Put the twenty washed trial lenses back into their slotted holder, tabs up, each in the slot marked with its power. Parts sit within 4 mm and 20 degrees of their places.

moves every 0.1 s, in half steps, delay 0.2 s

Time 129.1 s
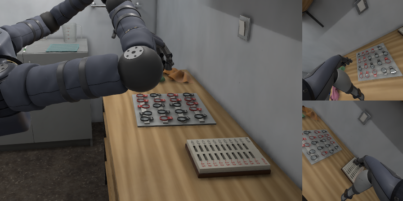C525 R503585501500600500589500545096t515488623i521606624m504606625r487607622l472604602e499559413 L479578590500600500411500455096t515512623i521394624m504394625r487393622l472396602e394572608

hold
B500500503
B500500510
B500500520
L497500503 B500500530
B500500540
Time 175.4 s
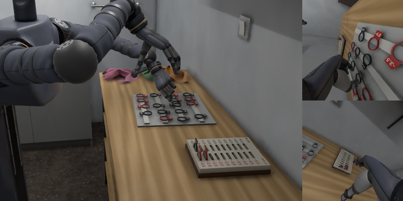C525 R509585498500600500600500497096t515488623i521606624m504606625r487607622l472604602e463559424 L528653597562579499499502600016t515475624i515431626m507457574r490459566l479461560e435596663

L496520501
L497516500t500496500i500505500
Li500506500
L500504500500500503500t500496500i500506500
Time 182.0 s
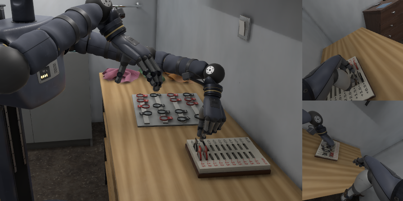C525 R496585467500600500595500470096t515488623i521606624m504606625r487607622l472604602e432559407 L548643496477597495487502599009t515471624i515438626m507455565r490458558l478459552e500598574

L513500501
L516498501
L517500503t501494499i501507498
L517500503t500496499i500504499
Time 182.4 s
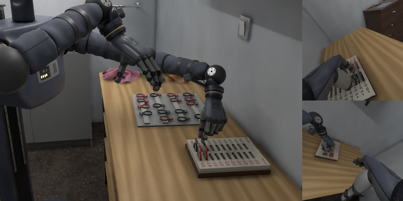C525 R495585467500600500595500470096t515488623i521606624m504606625r487607622l472604602e432559407 L550644496477597494487502599009t516471625i515438626m507455565r490458558l478459552e500597571

L516504501t500498500i500502500
L513510501t500501500i500499500
L508508500t500502500i500498500
Lt500503500i500497500
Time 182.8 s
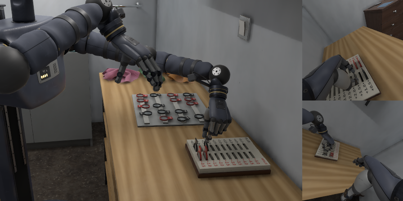C525 R496585467500600500595500470096t515488623i521606624m504606625r487607622l472604602e432559407 L554644497477597494487502599010t515471625i515437626m507455565r490458558l478459552e499596566

Lt500504500i500496500
Li500495500m500500502r500500503l501502502
Lt500501500m500503504r500500504l501502503
Lm499501507r500501503l500501505
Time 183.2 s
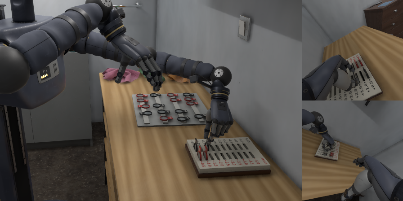C525 R496585467500600500595500470096t515488623i521606624m504606625r487607622l472604602e432559407 L555645497477597494487502599017t515476625i515433626m507455565r490458558l478459553e499595565

L500498503m499500506r500500502l500500504
L497484506i500500499m500500503r500500502l500500503
L496466513499500501500m500500502r500500502
L487452541500500503500m500500502r500500502l500500502e511490568
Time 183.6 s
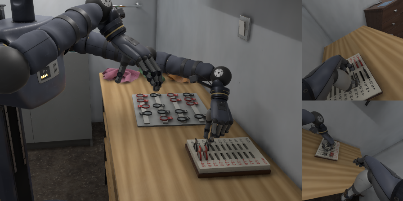C525 R496585467500600500595500470096t515488623i521606624m504606625r487607622l472604602e432559407 L555645497477597495487502599017t515476625i515430626m506457572r490459562l478461557e500595566

L476452572499500504500r500500502e511494607
L469468593500502506500
L466486602499502507500r500501501
L466498602499502507500r500501501
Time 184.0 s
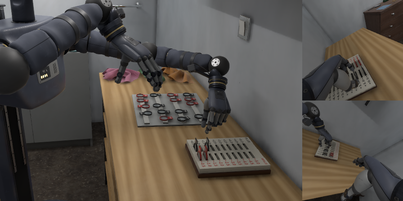C525 R496585467500600500595500470096t515488623i521606624m504606625r487607622l472604602e432559407 L551635507475597494487503599017t515476625i515431625m506457574r490459564l478461560e501595586

L465506600500502506500
L465510600500502506500
L466516602499502507500r500500501
L466520599499502507500e465504581
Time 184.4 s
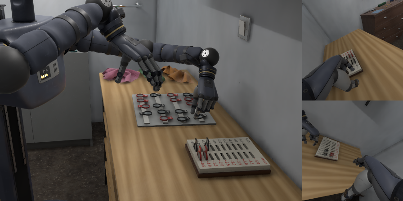C525 R496585467500600500595500470096t515488623i521606624m504606625r487607622l472604602e432559407 L542636532471596494488502599017t515476625i515431625m506457574r490460565l478461560e495598608

L466524599500504506500
L467526598500504506500
L467528598500502506500
L467530595500502506500
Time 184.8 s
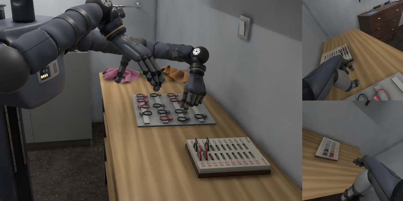C525 R496585467500600500595500470096t515488623i521606624m504606625r487607622l472604602e432559407 L536640551468594494490503599017t515476625i515431625m506457574r490460566l478461560e487599625

L469534593500502506500
L473534578500502506500
L480530559
L489522537
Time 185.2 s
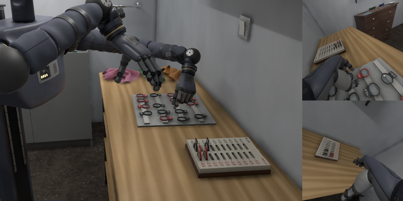C525 R496585467500600500595500470096t515488623i521606624m504606625r487607622l472604602e432559407 L529647571464593494491503600017t515476625i515431625m506457574r490460566l478461560e477600636

L493516518
L497510506
hold
L500500500
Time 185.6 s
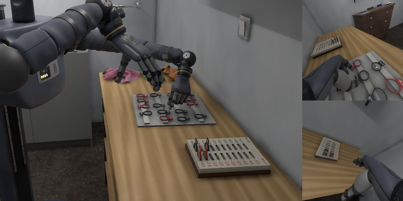C525 R496585467500600500595500470096t515488623i521606624m504606625r487607622l472604602e432559407 L526651578463593494491503600017t515476625i515431625m506457574r490460566l478461560e475600638

hold
hold
hold
L500518500500500503500
L500534500500500506500
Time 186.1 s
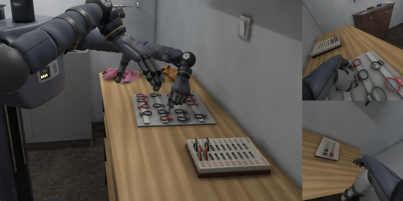C525 R496585467500600500595500470096t515488623i521606624m504606625r487607622l472604602e432559407 L526651578463593494491503600017t515476625i515431625m506457574r490460566l478461560e475600638

L500532500e506506492
L500520500t500494499i500503500
L500508500500500497500i500504500
L499502499501500496500t500494500
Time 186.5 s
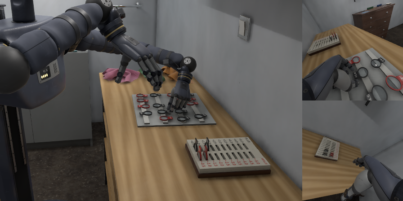C525 R496585467500600500595500470096t515488623i521606624m504606625r487607622l472604602e432559407 L526657578461592494491502600013t515473624i515432625m506457574r490460566l478461560e476602637

Li500504500
Li500504500
Li499500500
L500498500t500495498i500503499m500500499r500500499l501500499
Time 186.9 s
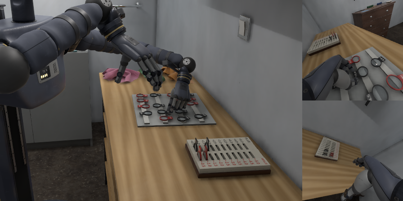C525 R496585467500600500595500470096t515488623i521606624m504606625r487607622l472604602e432559407 L526657578462593495491502600009t515470625i515435626m506457574r490460566l478461560e475602637

L500492500500500497500t500492497i501506498m500500497r500500497l501500497
L500482497500500494500t500493498
L501466487500500486500i501507499m500500497r500500497l501500497
L503454475501500479500m500500497r500500497l500500498
